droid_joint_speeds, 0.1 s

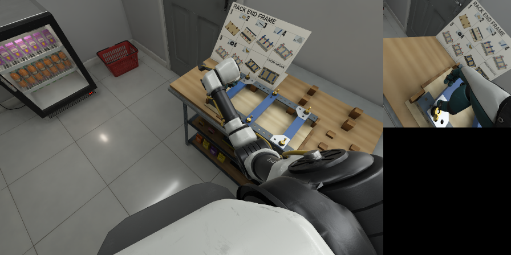R joints 21 18 83 -8 -78 45, 525 -427 106, 0 1 -100, 68 -74 -1, 46, tips 18 16 124, 24 76 126, 7 76 126, -10 40 66, -21 39 59. Torso joints 440. Base. Head -26 57. Camera 56 -34 709, 48 -23 -84, -44 -90 0

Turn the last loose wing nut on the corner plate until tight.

[-0.24, 0.14, 0.33, 0.23, 0.01, -0.28, 0.58, -0.012, 0.012, -0.004, 0.000, 0.000, 0.000, 0.000, 0.000, 0.000, 0.000, 0.000, 0.000, 0.000, 0.000, 0.000, 0.000, 0.000, 0.000, 0.00, 0.00, 0.00]
